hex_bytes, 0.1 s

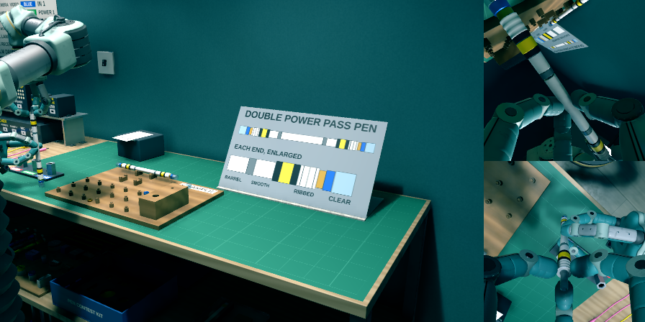R -564 243 1218, 0 100 0, -93 0 37, 16, tips 0 -16 132, 14 7 132, -14 8 132. L -569 329 1212, 100 -1 1, -1 1 100, 5, tips 0 16 147, 5 -6 143, -6 -6 144. Base. Camera 446, 0 29 96, 100 0 0

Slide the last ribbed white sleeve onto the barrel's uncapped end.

80C7DC75580180175FD53800800800800800800800800800800800800800800800FFF800800800800800800800800800800800800
